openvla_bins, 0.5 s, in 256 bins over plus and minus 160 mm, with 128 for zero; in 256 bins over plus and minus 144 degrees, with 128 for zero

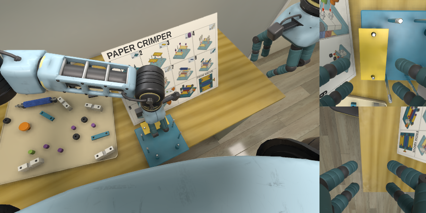R 273 -112 388, 0 45 89, -45 -80 40, 40, tips 19 -28 131, 19 28 131, -19 28 131, -19 -28 132. L -25 49 546, -1 44 90, 43 81 -39, 55, tips 19 35 118, 19 -36 118, -19 -35 117, -19 35 118. Base. Head -13 63. Camera 602, 0 -45 -89

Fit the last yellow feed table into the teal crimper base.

128 128 128 128 128 128 90 128 128 128 128 128 128 128 128 128 128 128 128 128 125 123 128 128 128 124 128 128 128 128 128 128 128 127 129 128 128 128 128 128 128 128 128
